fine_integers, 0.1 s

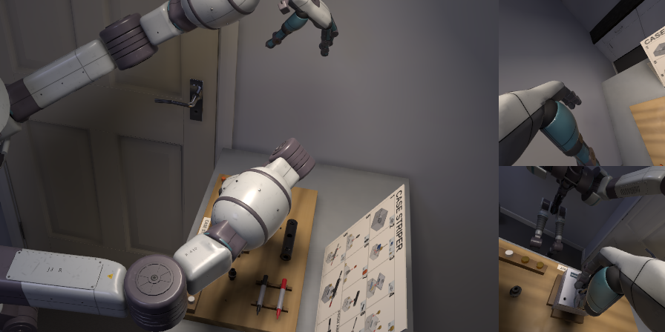R 768 -20 98, -1 0 -100, -84 54 1, 11, tips 22 38 153, 34 68 154, 8 69 154. L 940 195 477, -16 34 -93, -99 -4 16, 119, tips 21 14 152, 30 -130 154, 6 -130 154. Base. Camera 548 -1090 1157, 17 76 -63, 98 -17 6
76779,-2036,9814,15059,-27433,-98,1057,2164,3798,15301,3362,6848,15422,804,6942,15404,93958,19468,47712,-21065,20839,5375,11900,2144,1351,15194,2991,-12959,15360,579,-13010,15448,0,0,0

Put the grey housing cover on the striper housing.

76785,-2052,9216,15166,-27365,-91,0,2280,5908,14665,3144,5844,15044,802,5946,14943,93951,19476,47711,-21065,20839,5376,11900,2137,1350,15194,2993,-12958,15360,576,-13009,15448,7,-4,0
